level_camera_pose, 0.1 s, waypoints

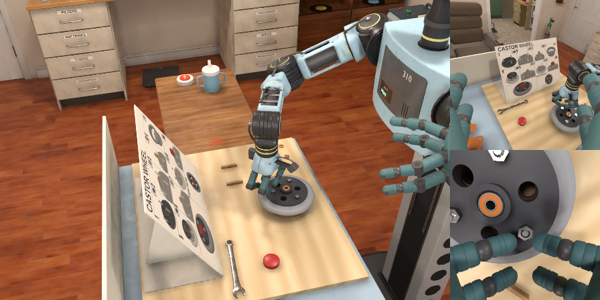R 78 875 935, 1 100 0, -56 1 -83, 12, tips 19 -14 109, 19 14 109, -19 15 109, -19 -15 109. L 267 496 605, -88 27 38, 37 -11 92, 112, tips 19 66 131, 19 -66 131, -19 -66 131, -19 66 131. Base. Camera 942, -3 62 79, 100 4 0
R519719484501600500444501417012t500500500i500500500m500500500r500500500 L567624401412527538537489592112t500500500i500500500m500500500r500500500 B500500500

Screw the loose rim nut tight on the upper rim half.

R519719481501600501518501402012t500499500m500499500r500499500 B500500501
